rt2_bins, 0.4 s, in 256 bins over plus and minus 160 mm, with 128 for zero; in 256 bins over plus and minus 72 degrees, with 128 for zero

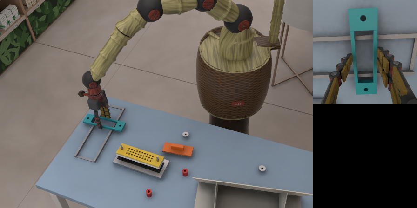R 233 -668 36, -1 0 -100, -94 35 1, 55. Base. Camera 1523 -297 1489, -69 -5 -72, 1 100 -8

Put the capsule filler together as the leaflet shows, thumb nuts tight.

0 145 142 157 128 128 127 159 128 128 128
